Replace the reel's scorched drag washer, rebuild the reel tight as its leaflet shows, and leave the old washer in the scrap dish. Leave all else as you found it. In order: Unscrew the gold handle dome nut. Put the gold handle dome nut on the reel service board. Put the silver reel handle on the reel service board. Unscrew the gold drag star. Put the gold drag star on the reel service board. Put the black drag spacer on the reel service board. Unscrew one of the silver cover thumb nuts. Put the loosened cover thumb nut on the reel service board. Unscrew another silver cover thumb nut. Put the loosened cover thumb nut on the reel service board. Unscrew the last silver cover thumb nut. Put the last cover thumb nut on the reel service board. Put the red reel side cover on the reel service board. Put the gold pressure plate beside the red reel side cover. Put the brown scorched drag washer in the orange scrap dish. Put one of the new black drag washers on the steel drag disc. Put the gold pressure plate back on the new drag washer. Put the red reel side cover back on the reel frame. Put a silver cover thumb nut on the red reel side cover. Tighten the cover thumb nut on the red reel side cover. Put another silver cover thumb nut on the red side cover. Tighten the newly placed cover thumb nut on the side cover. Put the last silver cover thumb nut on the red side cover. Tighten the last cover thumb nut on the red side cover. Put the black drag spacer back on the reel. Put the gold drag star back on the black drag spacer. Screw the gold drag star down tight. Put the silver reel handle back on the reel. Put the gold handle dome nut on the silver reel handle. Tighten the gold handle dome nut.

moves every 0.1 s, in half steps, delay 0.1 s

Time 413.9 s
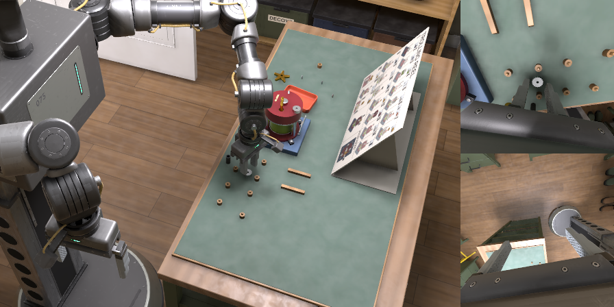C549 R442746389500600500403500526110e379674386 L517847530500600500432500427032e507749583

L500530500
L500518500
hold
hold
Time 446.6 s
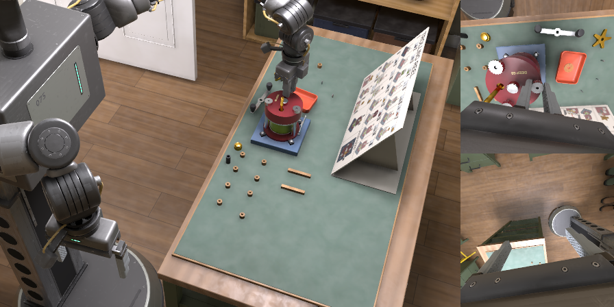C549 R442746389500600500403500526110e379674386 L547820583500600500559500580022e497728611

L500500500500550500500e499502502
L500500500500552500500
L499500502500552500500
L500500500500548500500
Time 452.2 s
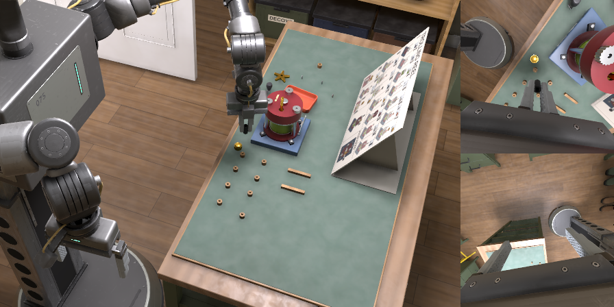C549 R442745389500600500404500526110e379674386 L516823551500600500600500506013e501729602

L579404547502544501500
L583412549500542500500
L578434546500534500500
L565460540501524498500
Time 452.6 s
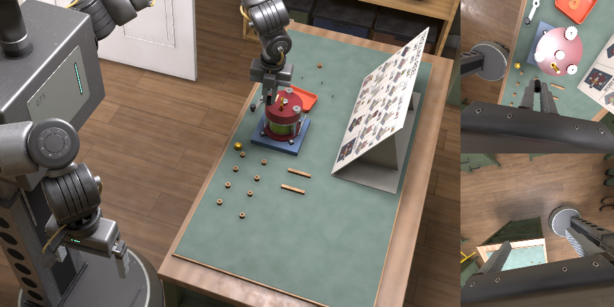C549 R442746389500600500403500526110e379674386 L532804560499600499597500476013e496717606

L544494528
L526516515501506498500
L510520507
hold
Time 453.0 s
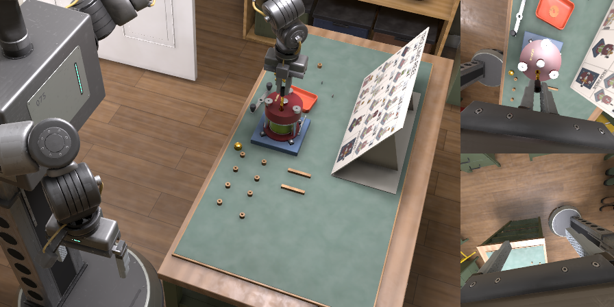C549 R442746389500600500403500526110e379674386 L540804566500600500595500468013e496716604

hold
L498500499
hold
hold
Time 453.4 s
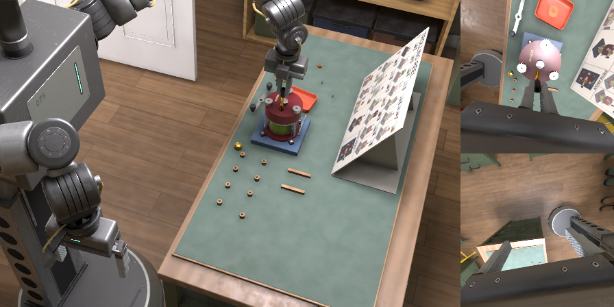C549 R442746389500600500403500526110e379674386 L540804566500600500595500468013e497716605

L501504498
L500508500
L500510500
L500510500
L498510499
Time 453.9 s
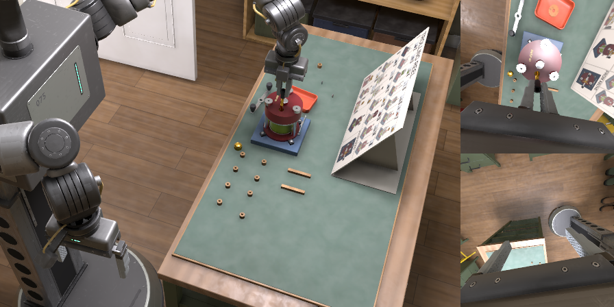C549 R442746389500600500403500526110e379674386 L541806566500600500595500468013e497717604

L498512499
L500512500
L500512500
L500512500
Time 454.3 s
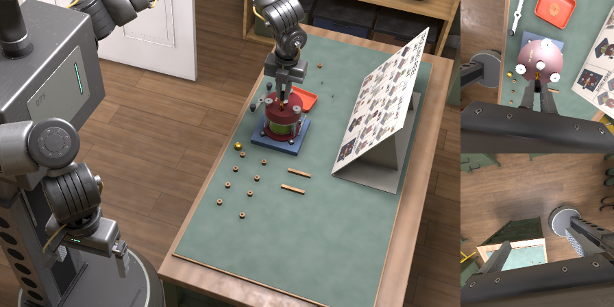C549 R442746389500600500403500526110e379674386 L541808566500600500595500468013e497719604

L500512500
L500512500
L500512500
L500512500
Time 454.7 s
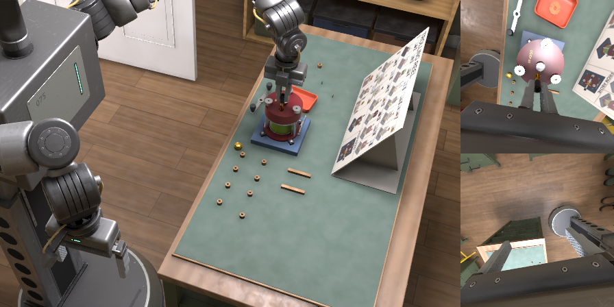C549 R442746389500600500403500526110e379674386 L541811566500600500595500468013e498720604

L500512500
L500512500
L500510500
L500510500
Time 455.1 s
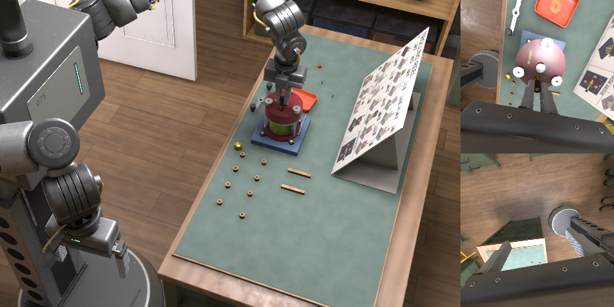C549 R442746389500600500403500526110e379674386 L541813566500600500595500468013e498721604

L498510499
hold
L502502501500500500500
L500502500499500502500
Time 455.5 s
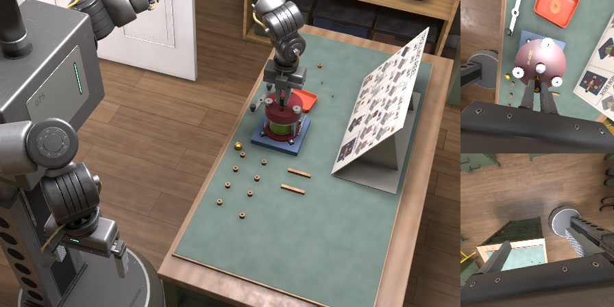C549 R442745389500600500403500526110e379674386 L541813566501600500595499468013e498722604

hold
hold
hold
hold
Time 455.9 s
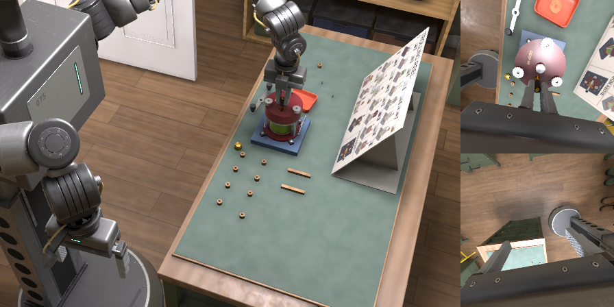C549 R442746389500600500403500526110e379674386 L541813566500600500595500468013e498722604

hold
L498500499
L497500501
L497502501
hold
L499504502
L499506502
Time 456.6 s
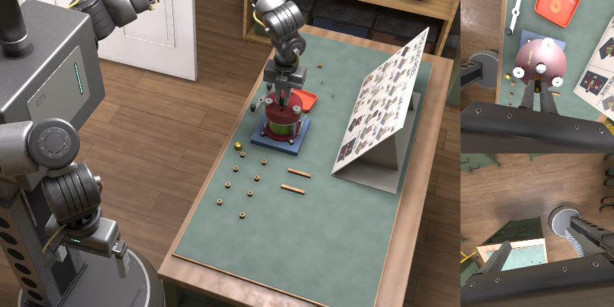C549 R442746389500600500403500526110e379674386 L540813566500600500595499468013e498722605

L499508502
L499510502
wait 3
L499506502
L499502502
hold
L501504503
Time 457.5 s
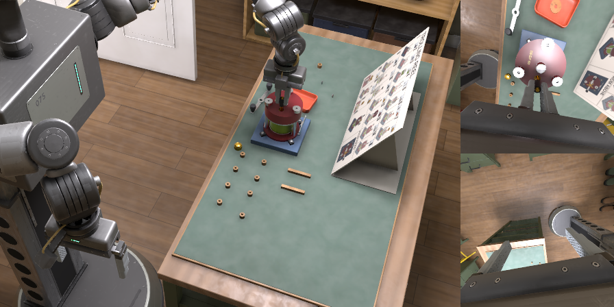C549 R442746389500600500403500526110e379674386 L540813566500600500595499468013e498722605

hold
L501506503
L501508503
L500508500
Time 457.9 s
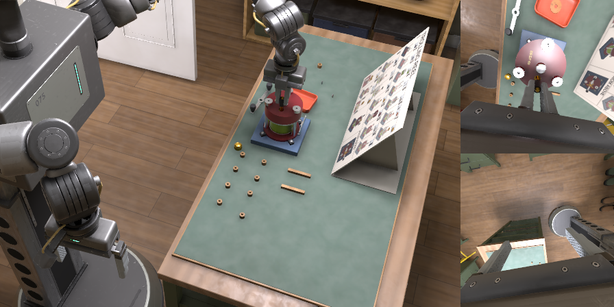C549 R442746389500600500403500526110e379674386 L540814566500600500595500468013e498722605

L500504500
hold
hold
L500514500
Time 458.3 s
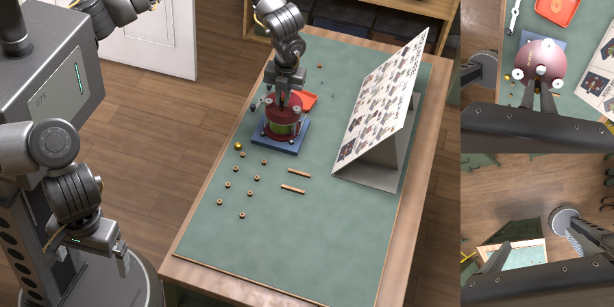C549 R442746389500600500403500526110e379674386 L541815566500600500595500468013e498722604

L500528500
L499530502
L499520502
hold
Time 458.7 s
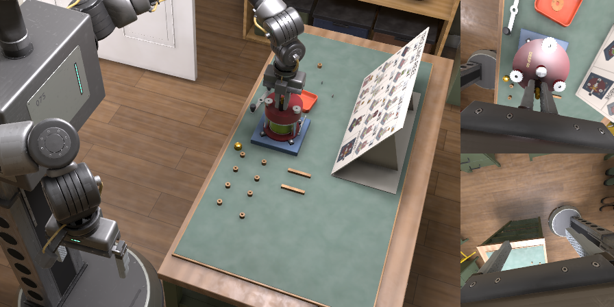C549 R442746389500600500403500526110e379674386 L541819566500600500595500468013e499725604

L499502502502500501511
hold
hold
hold
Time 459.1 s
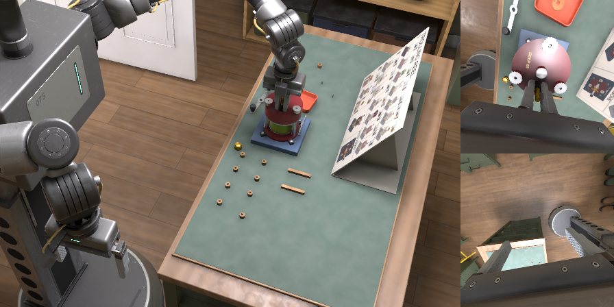C549 R442746389500600500403500526110e379674386 L540820566500600500595500468017e499725604

hold
hold
L499498497
hold
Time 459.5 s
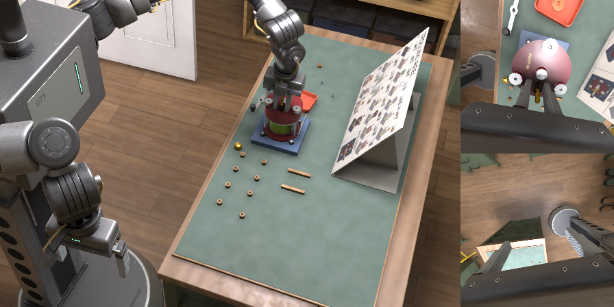C549 R442746389500600500403500526110e379674386 L540820566500600500595500468024e499725604

hold
hold
L500478500
L500456500
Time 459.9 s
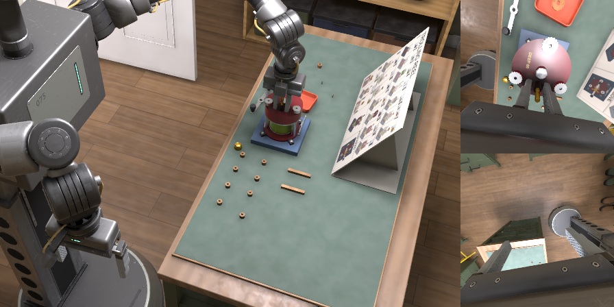C549 R442746389500600500403500526110e379674386 L540820566500600501595500468024e499725604

L500434500
L499428502500498500503
L498422504500488500500
L500424513500474500509
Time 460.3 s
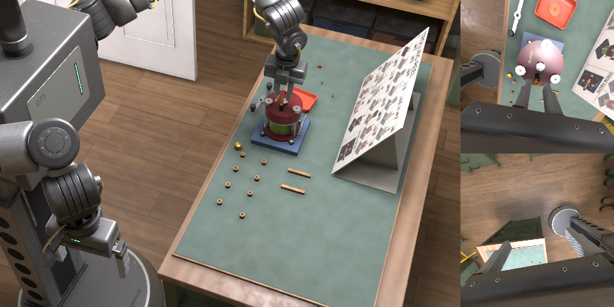C549 R442746389500600500403500526110e379674386 L540807566500600500595500469027e497719605

L503434544500446500500
L506448579500418500508e473480542
L508470608499398502500e469492554
L510492622500392500508e470504557
